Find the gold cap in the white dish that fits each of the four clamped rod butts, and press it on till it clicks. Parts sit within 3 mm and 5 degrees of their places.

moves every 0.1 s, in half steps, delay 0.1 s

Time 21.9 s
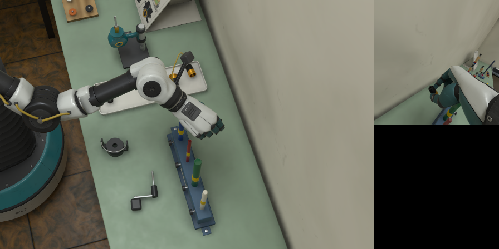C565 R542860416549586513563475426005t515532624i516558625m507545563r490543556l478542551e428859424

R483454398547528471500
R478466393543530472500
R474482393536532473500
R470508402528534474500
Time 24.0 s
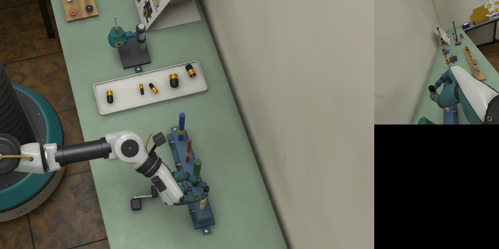C565 R533873380585552512514501401003t517533624i516557625m507545563r490543556l478542551e408854397

R498508502
R500506502l501500500
R500506502
R498508502
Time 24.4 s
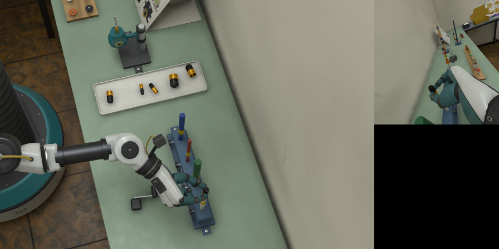C565 R533875380585552512514501401004t517533624i516558625m507545562r490543556l478542551e408856398

R500510502t501518494i503482493
R500510502t501521493i504479492
R500510502t501518494i503482493
R500514502t501521492i503480491
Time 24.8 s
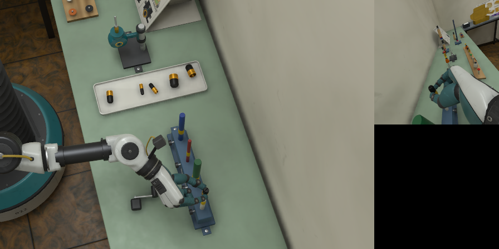C565 R533877380585552512514501401004t517533624i519557626m507545562r490543556l478542551e408857399

R502514502t501524491i501477489
R502518502t501528489i502474488
R504520501t501530487i501471485
R502500502500500500500t501531486i503470484
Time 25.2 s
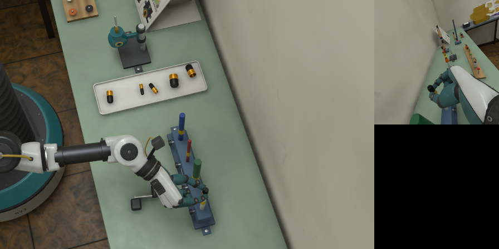C565 R533878380585551512514501401003t518533624i518557626m507545562r490543556l478542551e408858400

hold
hold
hold
hold
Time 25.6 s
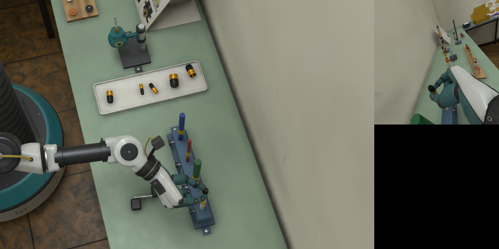C565 R533877380585551512514500401003t517534624i517557625m507545562r490543556l478542551e408857399

hold
R502500502
R502496502
R502492502
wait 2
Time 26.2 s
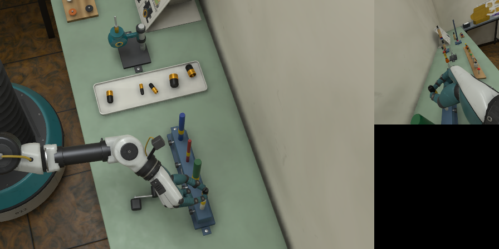C565 R533877380585551512514501401003t516533624i517557625m507545562r490543556l478542551e408857398

R498496502t504531486
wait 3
R498496502
hold
hold
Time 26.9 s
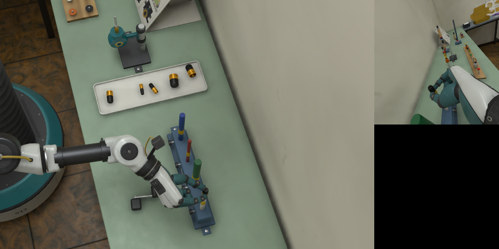C565 R533877380585551512514501401003t517533624i516557625m507545562r490543556l478542551e408857398

hold
Rt504529487i505471485
R500494502t502515495i502485494
R500492502t500499500i500501500
Rt500498500i500502500
Rt500496500i500504500
R500494502t500490500i499512500m500499503r500498502l500499502
Rt500483500i500518500m500499504r500497504l500499503
